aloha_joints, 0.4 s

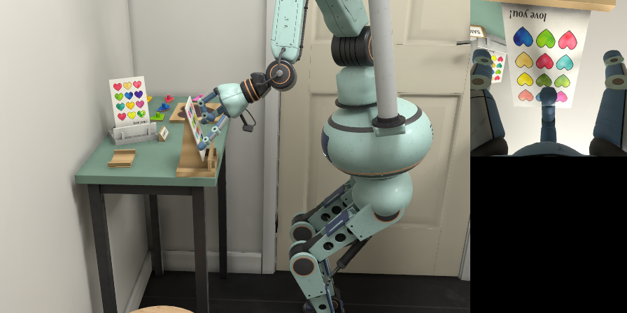R joints -57 26 128 -120 59 92, 397 345 139, 89 10 -45, 10 91 40, 125, tips 0 -97 139, 81 47 141, 18 -11 96. Torso joints 220. Camera 124 1626 586, 12 -91 -39, -99 -12 -1
[-0.994, 0.455, 2.241, -2.087, 1.026, 1.612, 0.88, 0.000, -0.097, 0.139, 0.081, 0.047, 0.141, 0.018, -0.011, 0.096, 0.220]

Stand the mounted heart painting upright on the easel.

[-1.107, 0.401, 2.336, -1.993, 1.087, 1.631, 0.89, 0.000, -0.099, 0.138, 0.081, 0.047, 0.141, 0.018, -0.011, 0.096, 0.220]
